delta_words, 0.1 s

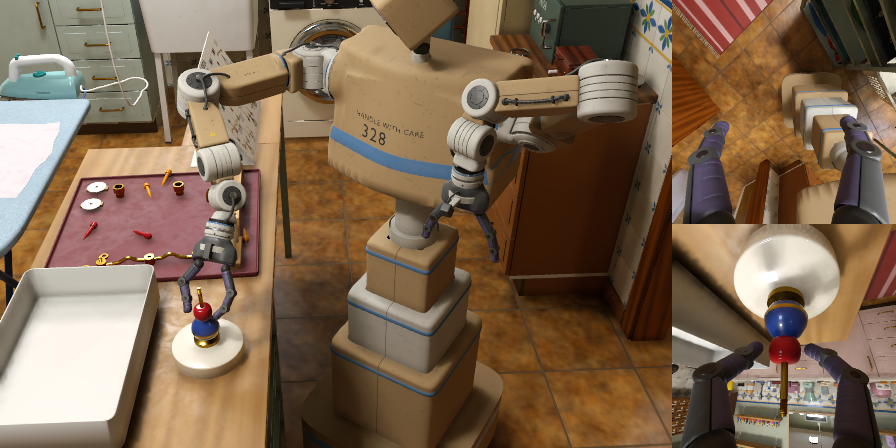R -283 975 1073, -21 75 -63, 95 0 -31, 48, tips 0 -33 146, 0 32 146. L 234 854 1122, 0 100 0, -84 0 54, 126, tips 0 75 146, 0 -74 147. Base. Camera 1894, -1 58 81, 100 1 0

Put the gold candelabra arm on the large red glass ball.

R up 19 away 11 tipaway 0 close 1t500502500i500497500 L right 0 tipaway 0 B500500500
